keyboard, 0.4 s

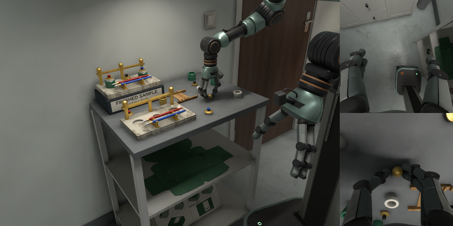R 161 512 1144, 1 100 0, -83 1 -55, 25, tips 0 -21 145, 12 20 146, -12 21 146. L 218 362 482, -40 91 -12, -30 0 96, 126, tips 0 75 145, 12 -74 147, -12 -74 147. Base. Camera 534, -3 46 89, 100 6 0

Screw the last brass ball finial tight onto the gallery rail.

R> x23 thumb 0 4 0 index 0 -4 0 middle 0 -4 0
